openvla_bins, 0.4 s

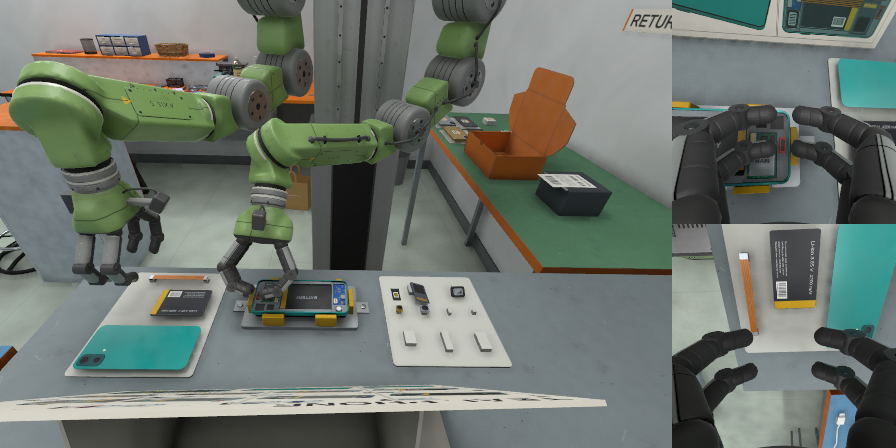R -330 67 516, -3 82 57, 0 57 -82, 52, tips 18 -34 133, 18 34 133, -18 34 133, -18 -34 133. L -130 120 517, -11 99 -7, -99 -12 -7, 12, tips 18 14 130, 18 -14 131, -18 -15 130, -18 15 131. Base. Camera 440, 3 -82 -57

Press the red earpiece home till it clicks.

128 128 128 128 128 128 107 128 128 128 128 128 128 128 128 128 128 128 128 128 122 124 128 128 128 61 128 137 128 128 119 128 128 120 128 128 137 128 128 128 128
